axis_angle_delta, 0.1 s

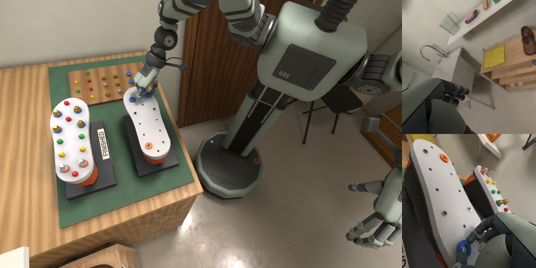R 343 -439 180, 0 0 -100, 94 -33 0, 9, tips 15 24 91, 15 52 92, 6 38 54, -8 35 49. L 546 136 380, 0 0 -100, -100 0 0, 81, tips 13 10 103, 18 -89 104, 3 -89 105, -11 -90 102. Base. Camera 750 -158 737, -53 -8 -84, -38 91 15

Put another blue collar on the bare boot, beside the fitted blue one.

right position: 0.0 0.0 -0.1; rotation: -0.72 -0.61 0.34 0.1; gripper: 0.0; thumb: 0.0 0.3 -0.2; index: 0.1 -0.5 -0.2; middle: 0.0 0.0 0.0; ring: 0.0 0.0 0.0
left position: 0.0 0.0 0.0; rotation: -0.15 -0.93 -0.34 0.1
base: 0.0 0.0 0.0
